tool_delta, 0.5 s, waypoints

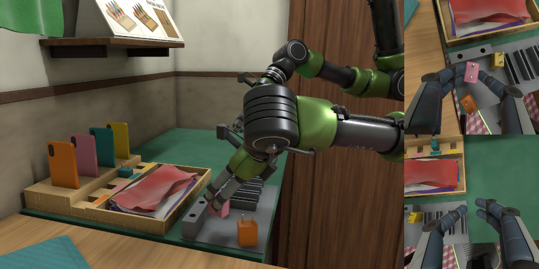R 101 194 843, -52 84 17, 31 0 95, 14, tips 0 -16 145, 12 15 146, -12 15 147. L 36 269 555, -45 82 36, 62 0 78, 19, tips 0 18 145, 12 -17 147, -12 -19 147. Base. Camera 350, 0 25 97, 100 1 0

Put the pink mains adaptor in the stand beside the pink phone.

R500500500500500500501t500500500i500500500m500500500 L583495500514500484486t500486494i500513495m500513496 B500500500
